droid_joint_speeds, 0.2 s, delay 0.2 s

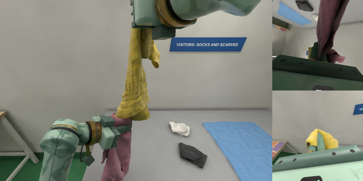R joints 155 28 -106 118 -135 68 73, 472 -20 817, 92 31 -22, 32 -95 -2, 2. L joints 21 4 -16 135 70 -106 24, 439 37 480, 56 -70 -45, 77 64 -3, 3. Torso joints 389. Base. Head 0 30. Camera 140 0 815, 87 0 -50, 0 -100 0

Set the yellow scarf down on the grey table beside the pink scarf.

[-0.15, -0.03, -0.07, 0.14, -0.12, -0.02, 0.15, 0.95, -0.08, 0.15, 0.07, -0.20, 0.27, -0.02, -0.31, 1.00, 0.003, 0.000, 0.000, 0.00, 0.00, 0.00]
